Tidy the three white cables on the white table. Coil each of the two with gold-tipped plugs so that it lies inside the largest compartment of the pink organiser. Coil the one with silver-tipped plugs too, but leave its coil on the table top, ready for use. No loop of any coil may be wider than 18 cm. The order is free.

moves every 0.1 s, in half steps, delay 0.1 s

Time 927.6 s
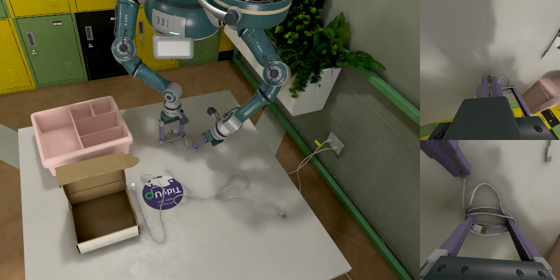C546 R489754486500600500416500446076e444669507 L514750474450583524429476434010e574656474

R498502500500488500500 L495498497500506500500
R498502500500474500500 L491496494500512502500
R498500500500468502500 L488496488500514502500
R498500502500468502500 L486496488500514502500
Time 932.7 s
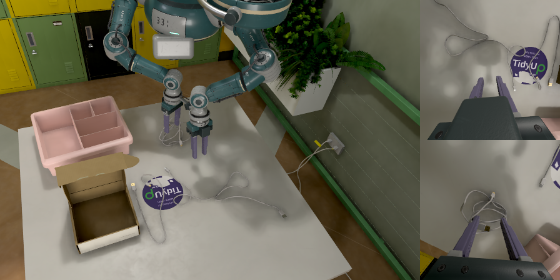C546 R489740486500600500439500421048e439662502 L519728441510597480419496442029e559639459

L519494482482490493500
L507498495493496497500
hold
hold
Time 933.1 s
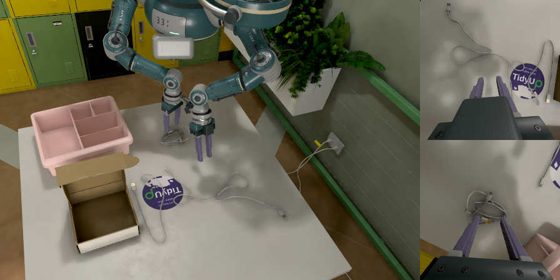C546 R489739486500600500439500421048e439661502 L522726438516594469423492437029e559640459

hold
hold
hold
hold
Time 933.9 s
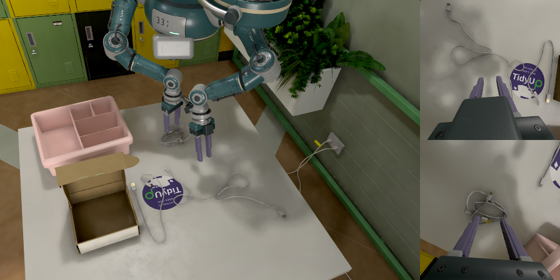C546 R489740486500600500441500419048e439661502 L522726438516594469423492437029e559640459

R500516478500430500500
R500518476500422500489
R500520476500420500500
R502520475500422500494
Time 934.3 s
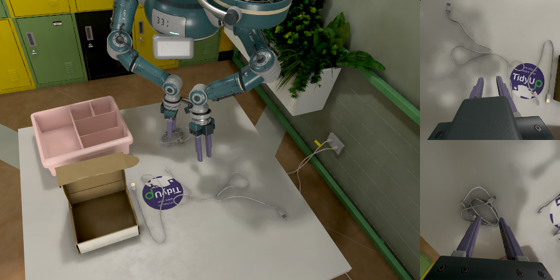C546 R489743482500600500490500401038e442660501 L522726438516594469423492437029e559640459

R501522484500444500500
R500528490500468500500
R499532496500486500500
R502530500
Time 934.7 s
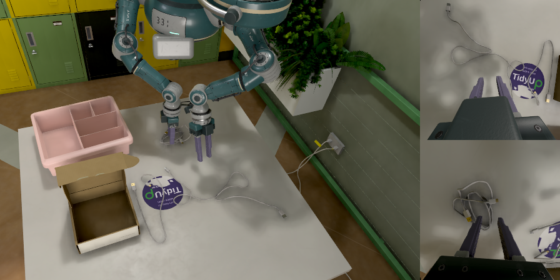C546 R489748478500600500523500403035e446660501 L522726438516594469423492437029e559640459

R500528500
R498524500
R500514500
hold
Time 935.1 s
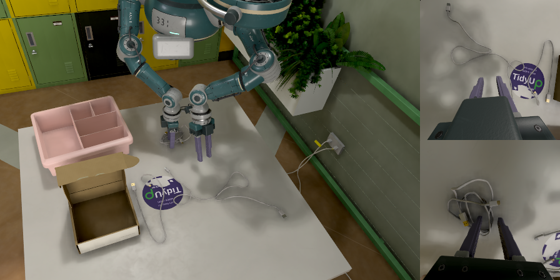C546 R489754478500600500525500403035e450664503 L522726438516594469423492437029e559640459

hold
hold
R498500500500500500497
R500500500500500500496
R500500500
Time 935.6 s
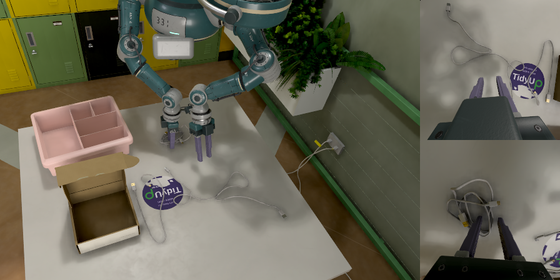C546 R489754478500600500526500403035e450664503 L522726438516594469423492437029e559640459

hold
R500500500500500500497
hold
R500500500500500500497
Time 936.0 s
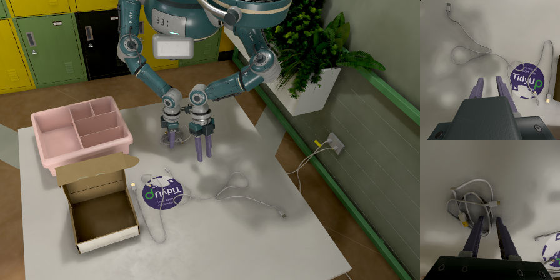C546 R489754478500600500526500403028e450664503 L522726438516594469423492437029e559640459

hold
R500500500500500500497
hold
R500500500500500500497
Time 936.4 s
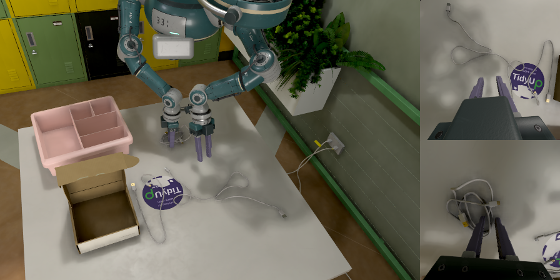C546 R489754478500600500526500403022e450664503 L522726438516594469423492437029e559640459

hold
R500500500500500500497
hold
R500500500500500500497
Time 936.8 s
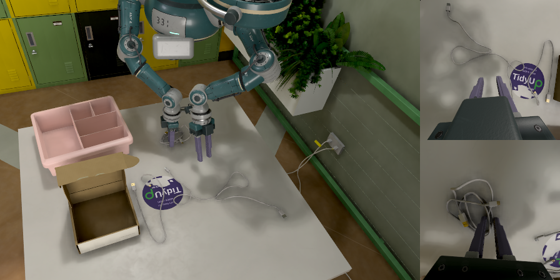C546 R489754478500600500526500403016e450664503 L522726438516594469423492437029e559640459

hold
R500500500500500500497
hold
R500500500500500500497
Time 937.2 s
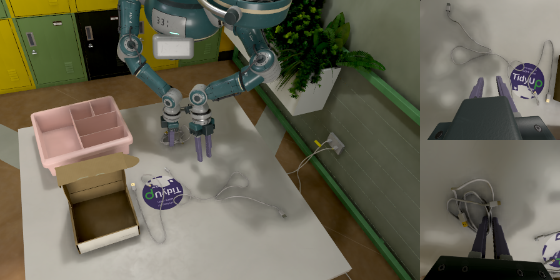C546 R489754478500600500526500403011e450664503 L522726438516594469423492437029e559640459

hold
hold
hold
hold
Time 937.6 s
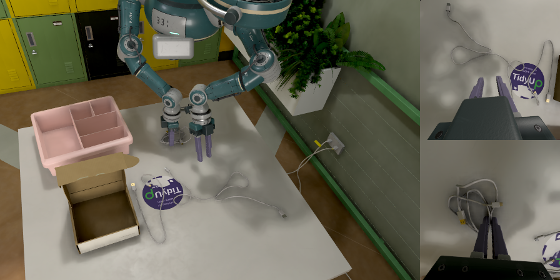C546 R489754478500600500526500403007e450664503 L522726438516594469423492437029e559640459

hold
R500498500
R498488498
R497474496
R493454495500502500500
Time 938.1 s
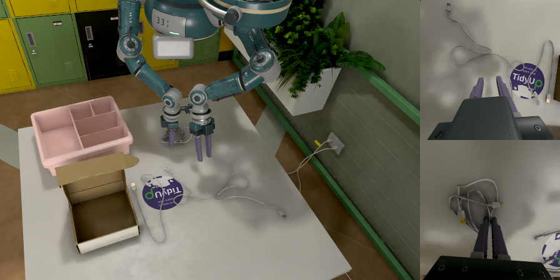C546 R489753478500600500526500403007e449663503 L522726438516594469423492437029e559640459

R489438494500504500500
R479424488500512500500
R470412483502520500500
R464406482502524500500
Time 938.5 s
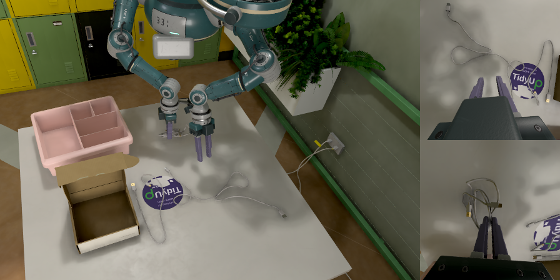C546 R487741477500600499522499402007e442656499 L522726438516594469423492437029e559640459

R462406483500526500500
R459408485496528501500
R455406488494528499500
R453408490492530499500
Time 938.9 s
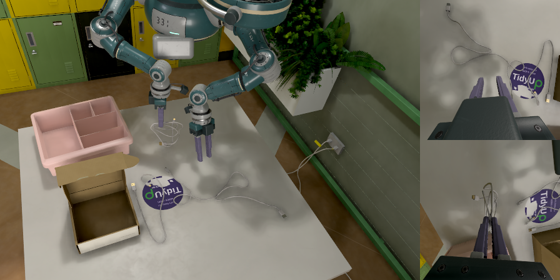C546 R479721473500600498503498400007e430645496 L522726438516594469423492437029e559640459

R454412492490530500500
R462428495492526499500
R473450495494518501500
R487474496
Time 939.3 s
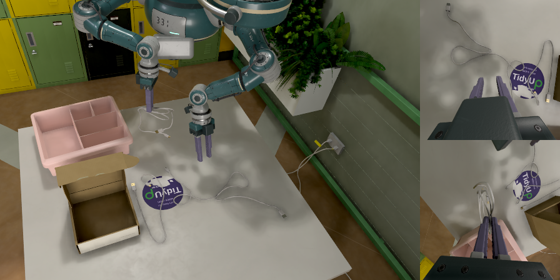C546 R469703471500600491483491402007e419634499 L522726438515594469423492437029e559640459

R496492499500502500500
hold
hold
hold
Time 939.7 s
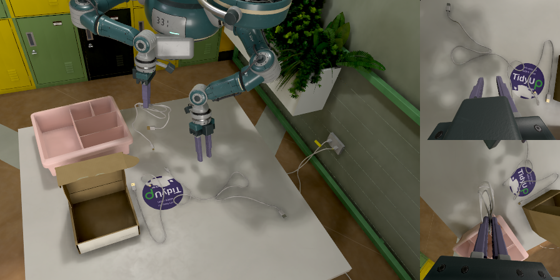C546 R468699471500599489479490403007e417632500 L522726438516594469423492437029e559640459

hold
hold
hold
hold
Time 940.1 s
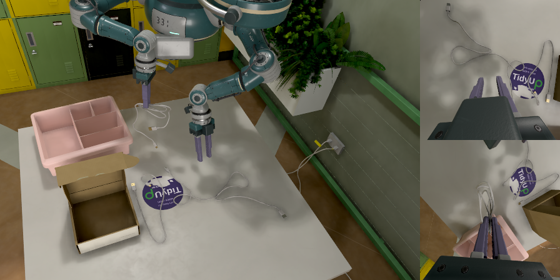C546 R468699471500599490479490403007e418632500 L522726438516594469423492437029e559640459

hold
hold
hold
hold
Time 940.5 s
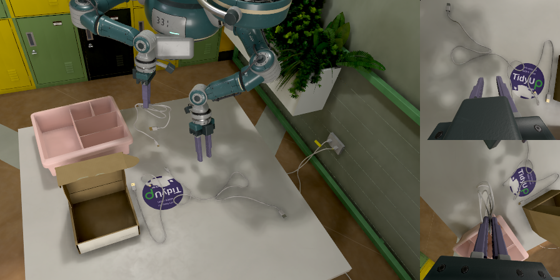C546 R468699471500599490479490403007e418632500 L522726438516594469423492437029e559640459

hold
hold
hold
hold
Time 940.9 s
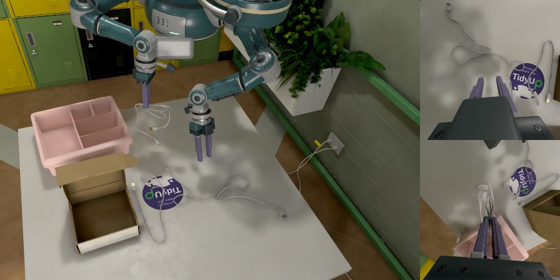C546 R468699471500599490479490403007e418632500 L522726438516594469423492437029e559640459

hold
hold
hold
R497488496496504501500
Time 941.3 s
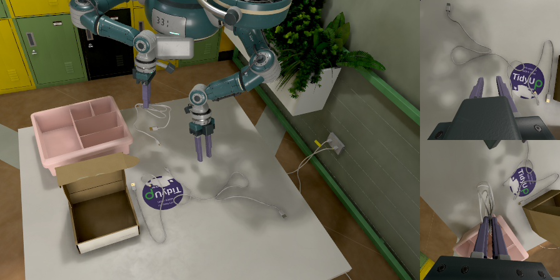C546 R468699471500599490479490403007e418632500 L522726438516594469423492437029e559640459

R492470491492506499500
R487442484484510499500
R480422477477516498500
R467420476475520497500
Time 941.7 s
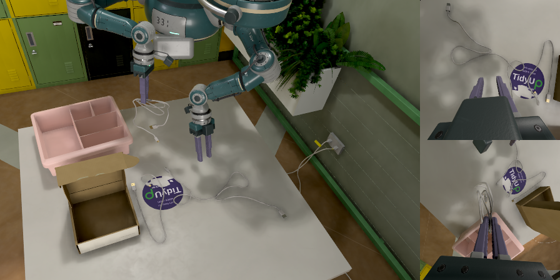C546 R466690468499598481473481405007e415629501 L522726438516594469423492437029e559640459

R453430478477522498500
R432454482484524499500e456496537 L500500500
R412474486487528498500e446508549
R398490488489530498500
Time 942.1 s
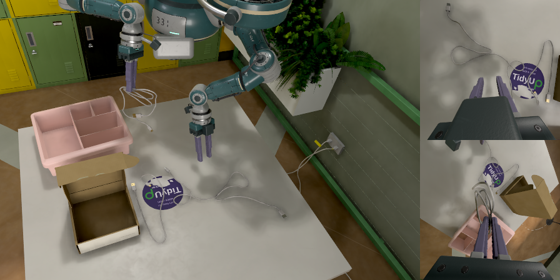C546 R454678464497594467457468415007e407623507 L522726438516594469423492437029e559640459

R396492489490530500500
R396494489490530500500
R396496489492530499500
R394500489496528501500
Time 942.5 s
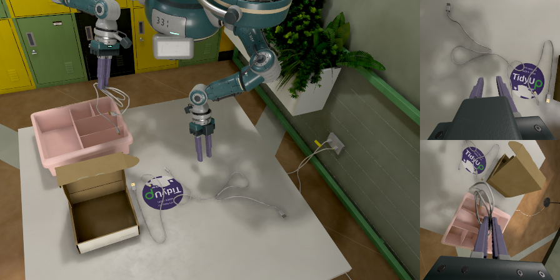C546 R434676462491592461442464427007e397625519 L522726438516594469423492437029e559640459

R396504489500526500500
R396508489502526500500
R398510488502526500500
R398510486502524502500
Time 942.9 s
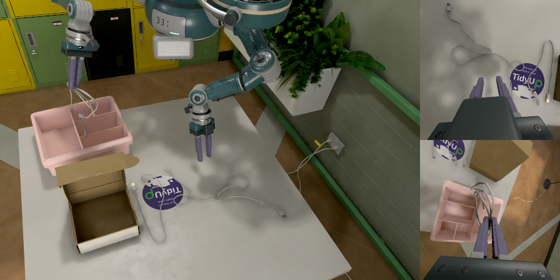C546 R412677459484592463428464441007e392626528 L522726438516594469423492437029e559640459

R400512488504524501500
R417520491504520501500
R440528493502514502500
R466542494500508502500
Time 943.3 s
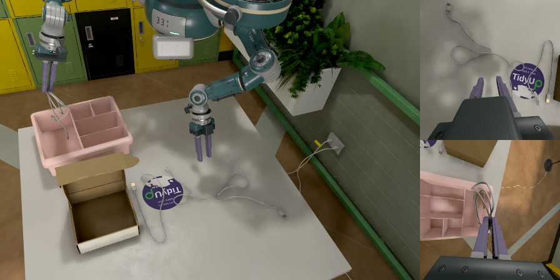C546 R390681457478593470418466454007e391628529 L522726438516594469423492437029e559640459

R487550496
R500540498e500506500
R502526500e500500500
Re500502500
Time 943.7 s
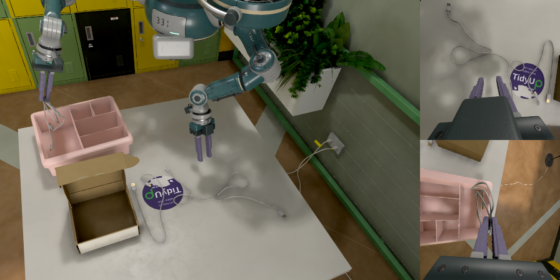C546 R387690456477593470417465456007e392631529 L522726438516594469423492437029e559640459

hold
R500500500
hold
hold
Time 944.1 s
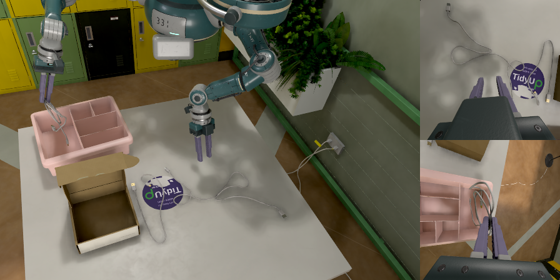C546 R387691456477593470417465456007e392631529 L522726438516594469423492437029e559640459

hold
hold
hold
hold
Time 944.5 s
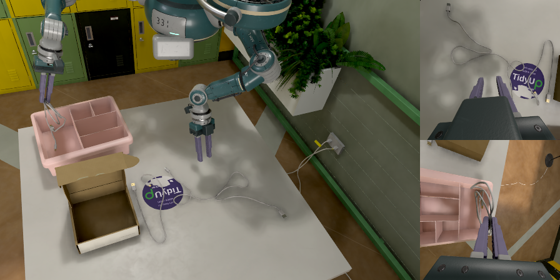C546 R387691456477593470417465456007e392631529 L522726438516594469423492437029e559640459

hold
hold
hold
hold
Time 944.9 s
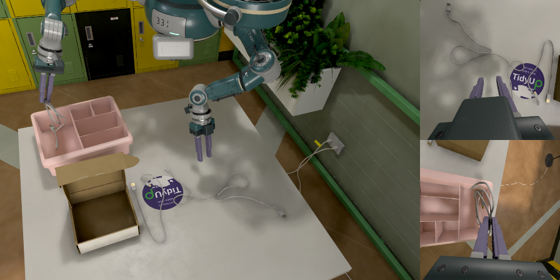C546 R387691456477593470417465456007e392631529 L522726438516594469423492437029e559640459

hold
hold
hold
hold
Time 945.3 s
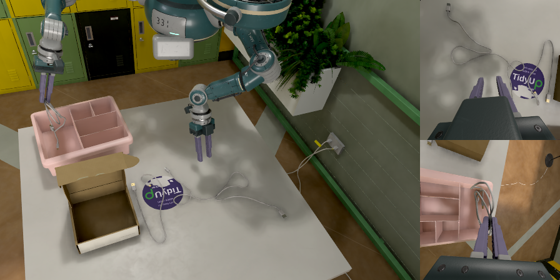C546 R387691456477593470417465456007e392631529 L522726438516594469423492437029e559640459

hold
hold
hold
hold
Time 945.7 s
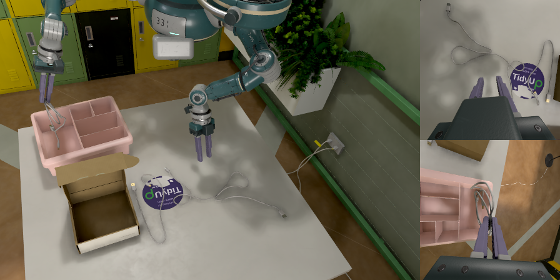C546 R387691456477593470417465456007e392631529 L522726438516594469423492437029e559640459

R500516502 L496502499
R503536504 L490506500
R503556504 L482514499500500498500
R505566505 L473520497
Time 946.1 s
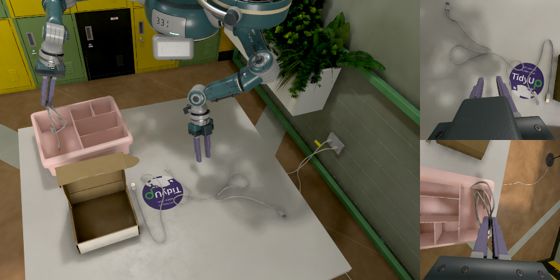C546 R387696457477593470417465456007e392633529 L520727438516594469423492437029e558640458

R503570508 L466524494500498498500
R502568512500500498500 L464524494
R497562517 L463526497500498498500
R494560523 L460526495
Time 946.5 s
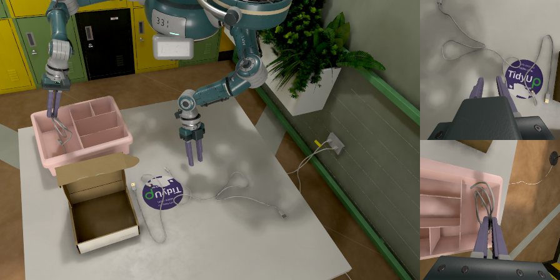C546 R388709458477593470417466456007e392639529 L514732437518593469423493436029e550644457

R493558526502500500500 L460526495500500498500
R492558524 L465526496500500498500
R489554516 L464524494
R486550511 L462524495500500498500
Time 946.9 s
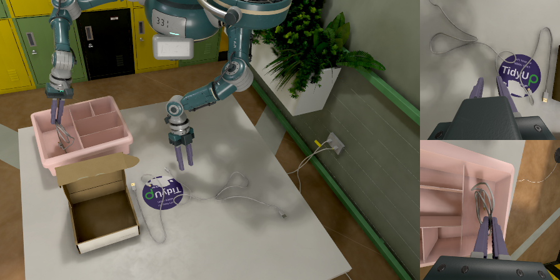C546 R386723464478593471417467455007e393644531 L505738436520593469424495436029e540649458

R483548507 L464524494
R483548505 L469522496
R484546503 L479514498498498500500
R486542501 L486508499
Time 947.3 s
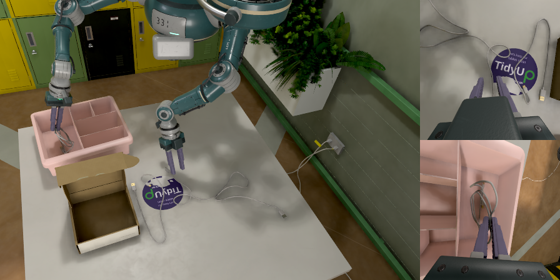C546 R383733465478593471417467455007e394649530 L498743435521593469424496436029e531654460

R487538498500500500500
R491534496
R493528495
R493522497
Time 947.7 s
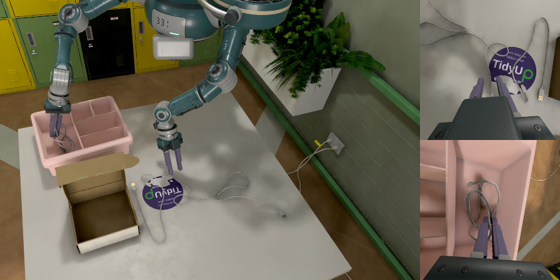C546 R380741465478593472417467455007e398653527 L497744435521593469424495435029e528655461

R496512499
hold
hold
hold
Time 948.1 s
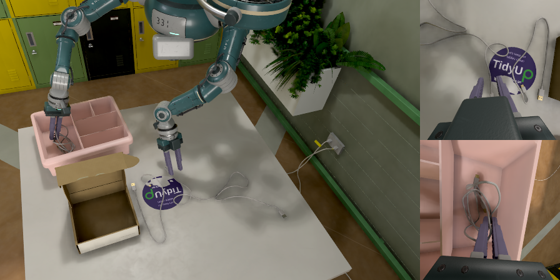C546 R380744464478593471417467455007e399655526 L497744434521593469424495435029e528655461

hold
hold
hold
hold
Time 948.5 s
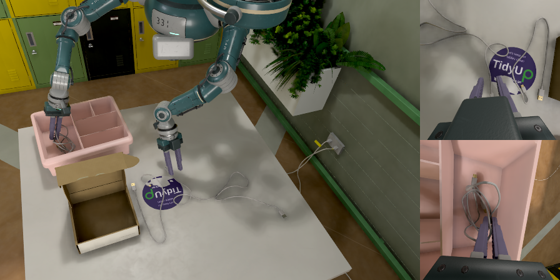C546 R380744464478593471417467455007e399655526 L497744434521593469424495435029e528655461

R506496491
R513492481 L500502498500500498496
R518492474 L503512495502500498500
R515496473 L505522495502500498493
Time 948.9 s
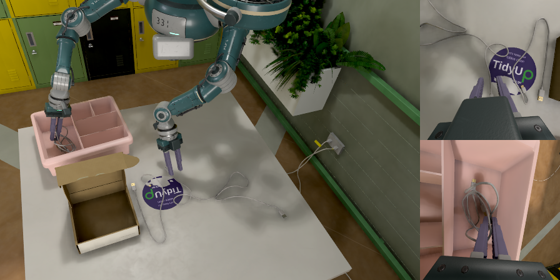C546 R381743462478593471417467455007e400655525 L497744434522592469424496435029e528655461

R514504475 L507528493
R512512477 L508530490502500500500
R510514480 L507526493502500500500
R507512484500500500519 L505518493
